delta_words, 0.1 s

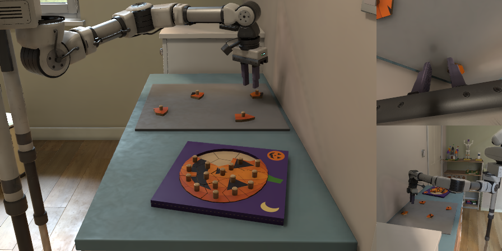R 201 368 1248, 10 99 8, -64 0 77, 32. Base. Camera 1229, 0 38 92, 100 1 0

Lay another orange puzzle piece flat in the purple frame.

R right 21 down 7 away 47 cw 10 tipright 1 B500500500
